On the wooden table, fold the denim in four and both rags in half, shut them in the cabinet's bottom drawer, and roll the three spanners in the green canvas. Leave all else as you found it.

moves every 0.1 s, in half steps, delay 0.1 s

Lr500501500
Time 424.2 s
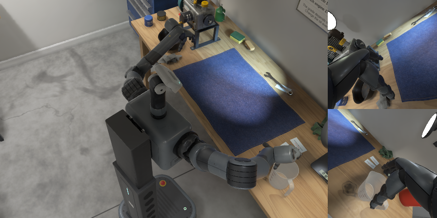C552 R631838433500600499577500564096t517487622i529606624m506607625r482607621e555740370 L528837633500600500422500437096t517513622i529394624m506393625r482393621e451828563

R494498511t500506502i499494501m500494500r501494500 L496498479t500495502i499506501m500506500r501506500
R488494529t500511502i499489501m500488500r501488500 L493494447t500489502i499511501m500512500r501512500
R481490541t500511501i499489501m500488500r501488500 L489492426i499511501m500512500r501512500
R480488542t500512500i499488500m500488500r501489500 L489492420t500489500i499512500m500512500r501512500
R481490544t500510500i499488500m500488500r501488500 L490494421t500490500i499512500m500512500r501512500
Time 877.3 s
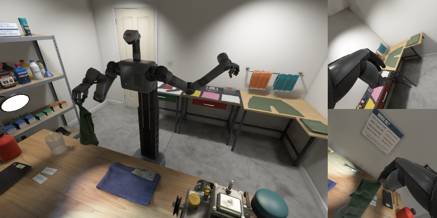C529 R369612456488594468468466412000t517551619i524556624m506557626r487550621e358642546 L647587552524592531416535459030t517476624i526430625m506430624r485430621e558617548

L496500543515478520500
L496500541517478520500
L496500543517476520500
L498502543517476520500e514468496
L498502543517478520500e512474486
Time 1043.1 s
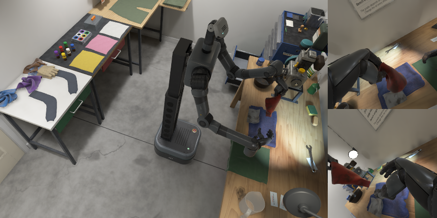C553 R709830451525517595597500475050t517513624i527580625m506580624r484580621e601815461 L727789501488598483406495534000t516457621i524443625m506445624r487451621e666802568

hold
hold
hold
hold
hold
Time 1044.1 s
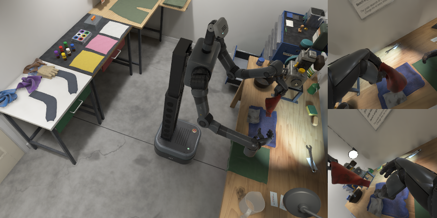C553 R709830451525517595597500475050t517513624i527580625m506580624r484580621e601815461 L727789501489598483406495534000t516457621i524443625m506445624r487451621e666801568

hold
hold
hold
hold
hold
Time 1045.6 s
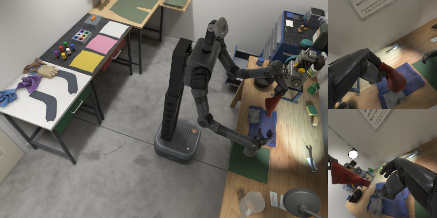C553 R709830451525517595597500475050t517513624i527580625m506580624r484580621e601815461 L727789501489598483406495534000t516457621i524443625m506445624r487451621e666801568

hold
hold
hold
hold
hold
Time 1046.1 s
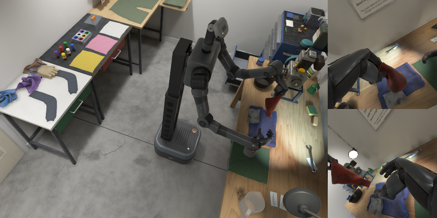C553 R709830451525517595597500475050t517513624i527580625m506580624r484580621e601815461 L727789501489598483406495534000t516457621i524443625m506445624r487451621e666801568

hold
hold
hold
hold
hold
hold
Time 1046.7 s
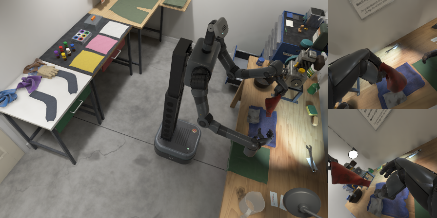C553 R709830451525517595597500475050t517513624i527580625m506580624r484580621e601815461 L727789501489598483406495534000t516457621i524443625m506445624r487451621e666801568

hold
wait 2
R497502508500506500500 L504498499509506493500e516492516
R492502515500514500500 L506498497516512486500e531484532
R490504518502516500500 L508498499520516481500e536480539
R490502518502516498500e463514523 L506500499520516481500e534478538
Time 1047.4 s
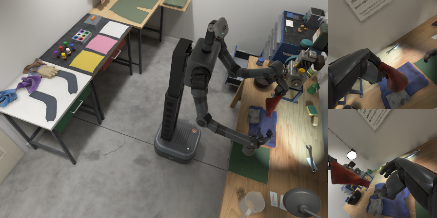C553 R709830452530517594595500470050t517513624i527580625m506580624r484580621e598817464 L728789501493599489408498538000t516457621i524443625m506445624r487451621e670800572

R490502518502516500500e460512518 L506500499520516481500
R490502516502516500500e460512518 L508500497520516481500
R490504518502514498500e464512519 L508500497520516481500
R492504517502514498500e464510519 L506500497518516481500
R492502517502516500500e464508519 L506500499518516481500
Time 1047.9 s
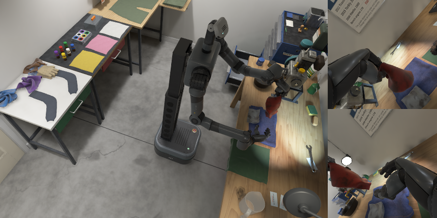C553 R707831457544515588589499455050t517513624i527580625m506580624r484580621e586821471 L731789501513599509416506553000t516457621i524443625m506445624r487451621e676795578

R491502520502516500500e465506521 L506500499520516481500
R490502518502516500500e467504521 L508500499520516481500
R492502515502514500500e470504518 L508500499520514481500
R492504517502516500500e470502518 L506502499520516481500
R492504517502516498500e471502520 L506502497520516481500e503498508
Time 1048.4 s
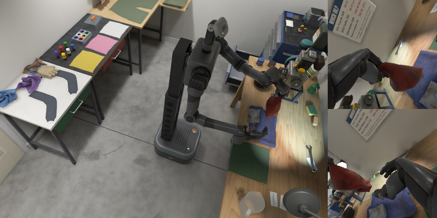C553 R705831461556514582583500444050t517513624i527580625m506580624r484580621e578822475 L734789501531592522425510565000t516457621i524443625m506445624r487451621e679792581

R493502519502516498500e473502522 L506502499520516481500
R491502520502514500500e475502522 L506502499518516481500
R491504520502514500500e475500524 L506502499520516481500
R492504517502516500500e477500525 L508502499520516481500
R492504517502516500500e480500531 L508502499520516481500
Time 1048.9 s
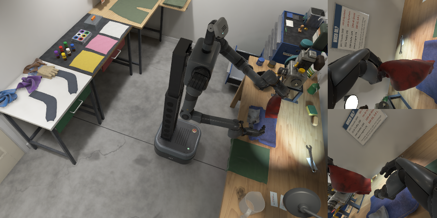C553 R703832466567512573574500432050t517513624i527580625m506580624r484580621e571823481 L736789501551580532438509578000t516457621i524443625m506445624r487451621e680790584

R493502519502516498500e483500537 L508502501520514481500
R493502519502514498500e488498540 L506502501518514481500
R493504519502514500500e490498544 L506502501520516481500
R493502519502516500500e491496550 L506504499520516481500
R492500517502516498500e493494549 L508502501518514481500
